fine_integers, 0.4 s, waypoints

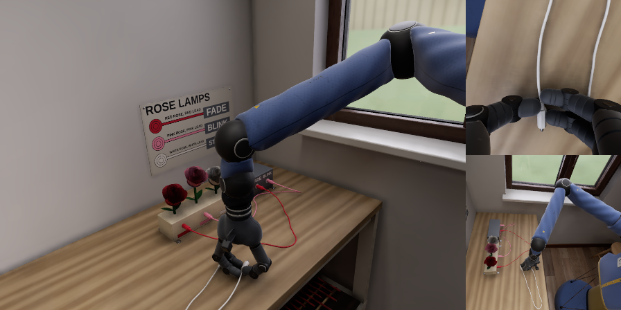R 688 -25 10, 3 0 -100, 80 60 2, 1, tips 0 -14 157, 15 5 159, -15 13 160. Base. Camera 126 243 583, 84 -39 -37, -44 -89 -6
68759,-2547,1045,13988,27853,142,112,0,-1448,15747,1517,496,15909,-1517,1332,15985,0,0,0

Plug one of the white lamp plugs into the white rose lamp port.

71339,-4406,5734,9535,26041,3183,0,0,-1200,15698,1517,350,15860,-1517,984,15885,-2,-6,1
